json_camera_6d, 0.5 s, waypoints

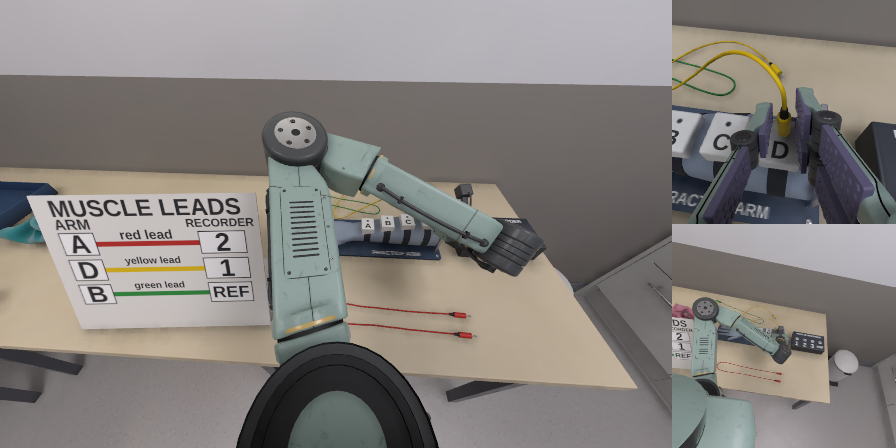R 250 -32 587, -7 -28 96, 100 -7 5, 19. Base. Camera 532, 0 -68 -73
{"arm": {"position": [0.250, -0.032, 0.587], "rotation": [-0.054, -0.957, -0.283, 0.996, -0.071, 0.049], "gripper": 0.019}, "base": [0.000, 0.000, 0.000]}

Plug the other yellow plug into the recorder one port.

{"arm": {"position": [0.252, -0.033, 0.563], "rotation": [-0.073, -0.969, -0.235, 0.995, -0.086, 0.046], "gripper": 0.027}, "base": [0.000, 0.000, 0.000]}
